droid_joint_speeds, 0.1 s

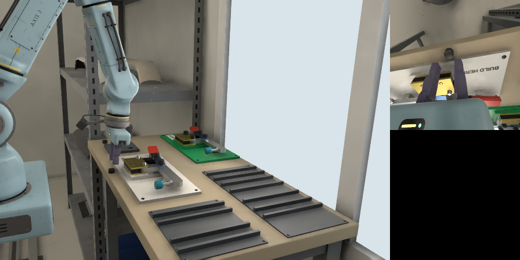R joints -12 24 -1 140 -1 27 -1, 356 63 35, -13 1 -99, 0 100 1, 26. Torso joints 529. Base. Camera 160 -897 352, 41 88 -24, 91 -42 3

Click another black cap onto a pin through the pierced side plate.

[-0.01, 0.03, 0.00, 0.00, 0.01, -0.03, 0.01, 0.64, -0.001, 0.000, 0.000, 0.00]
